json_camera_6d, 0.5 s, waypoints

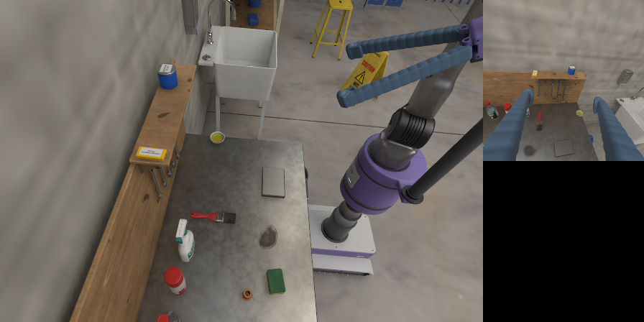R 292 -241 767, -80 9 59, 31 -78 55, 190. Camera 1245, 6 -60 -80
{"arm": {"position": [0.292, -0.241, 0.767], "rotation": [-0.507, -0.623, -0.596, 0.313, -0.777, 0.546], "gripper": 0.190}}

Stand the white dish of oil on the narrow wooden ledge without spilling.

{"arm": {"position": [0.225, -0.262, 0.845], "rotation": [-0.510, -0.635, -0.581, 0.329, -0.768, 0.550], "gripper": 0.181}}
